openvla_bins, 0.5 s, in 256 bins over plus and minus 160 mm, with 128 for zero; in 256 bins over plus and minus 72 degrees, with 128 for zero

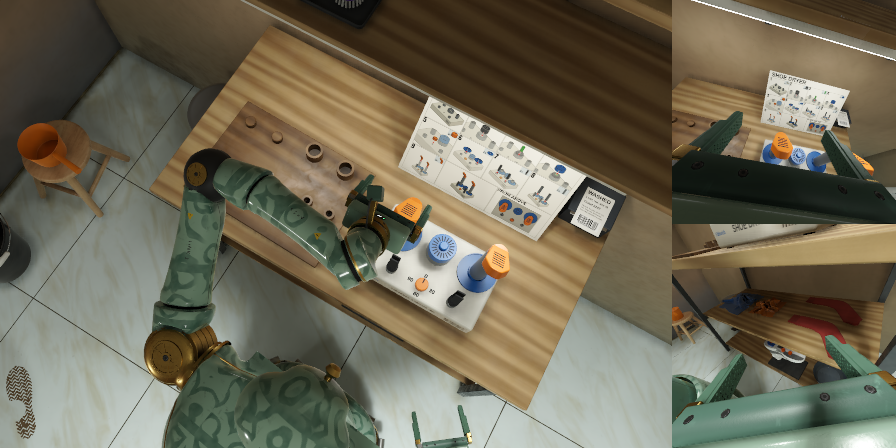R 264 494 1484, -10 -77 63, 99 -14 -1, 110. L 113 -50 1051, 42 -52 75, 87 47 -16, 110. Base. Camera 2266, 0 -30 -95

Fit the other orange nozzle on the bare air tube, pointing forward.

done
